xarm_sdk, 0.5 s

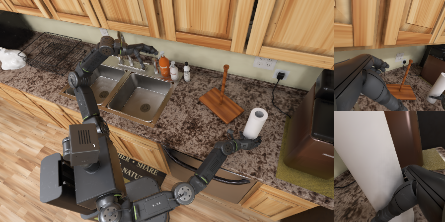R 827 -58 67, 66 58 -49, 68 -73 6, 81, tips 13 -10 103, 18 89 104, 3 90 105, -11 90 102, -24 88 86. L 454 337 448, 45 -66 -60, -86 -50 -9, 81, tips 13 10 103, 18 -89 104, 3 -89 105, -11 -90 102, -24 -88 86. Camera 356 -423 1076, 9 57 -82, 93 -34 -13
right.set_servo_cartesian([826.7, -58.4, 66.8, 173.4, -60.5, 48.9])
right.set_gripper_position(850)
right.move_thumb(12.5, -10.4, 103.3)
right.move_index(17.7, 89.2, 104.2)
right.move_middle(3.3, 89.7, 105.3)
right.move_ring(-10.5, 90.0, 102.2)
right.move_little(-23.6, 87.9, 85.7)
left.set_servo_cartesian([453.9, 336.8, 447.6, -171.2, -52.6, -67.0])
left.set_gripper_position(850)
left.move_thumb(12.6, 10.3, 103.3)
left.move_index(17.8, -89.0, 104.3)
left.move_middle(3.3, -89.5, 105.3)
left.move_ring(-10.6, -90.1, 102.1)
left.move_little(-23.7, -87.9, 85.8)

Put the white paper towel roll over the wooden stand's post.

right.set_servo_cartesian([826.8, -58.4, 66.3, 173.4, -60.4, 48.8])
right.set_gripper_position(673)
right.move_thumb(12.5, 0.6, 104.3)
right.move_index(17.6, 78.6, 105.4)
right.move_middle(3.3, 78.4, 105.3)
right.move_ring(-10.5, 79.4, 102.3)
right.move_little(-23.5, 78.2, 90.7)
left.set_servo_cartesian([454.2, 337.1, 447.4, -171.2, -52.6, -67.1])
